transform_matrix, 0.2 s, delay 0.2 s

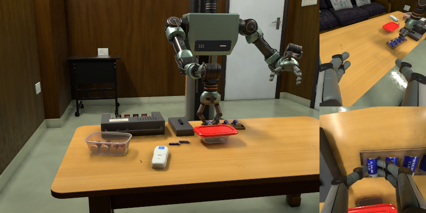R 628 -171 29, 0 0 -100, 7 100 0, 18, tips 0 -18 145, 12 17 146, -12 17 146. L 541 238 203, 63 -53 -56, -64 -77 0, 106, tips 0 62 145, 12 -61 147, -12 -61 147. Base. Camera 1843 -576 420, -96 14 -24, 14 99 0
right matrix: -0.997 0.071 0.000 0.628 0.071 0.997 0.003 -0.171 0.001 0.003 -1.000 0.029; gripper: 0.018; thumb: 0.000 -0.018 0.145; index: 0.012 0.017 0.146; middle: -0.012 0.017 0.146
left matrix: 0.429 -0.644 0.634 0.541 -0.362 -0.765 -0.532 0.238 0.828 0.000 -0.561 0.203; gripper: 0.106; thumb: 0.000 0.062 0.145; index: 0.012 -0.061 0.147; middle: -0.012 -0.061 0.147
base: 0.000 0.000 0.000

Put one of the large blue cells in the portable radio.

right matrix: -0.997 0.080 -0.002 0.628 0.080 0.997 0.002 -0.171 0.002 0.002 -1.000 0.040; gripper: 0.003; thumb: 0.000 0.006 0.133; index: 0.012 -0.002 0.138; middle: -0.012 -0.002 0.138
left matrix: 0.430 -0.644 0.633 0.541 -0.363 -0.765 -0.531 0.238 0.827 -0.002 -0.563 0.203; index: 0.012 -0.061 0.146
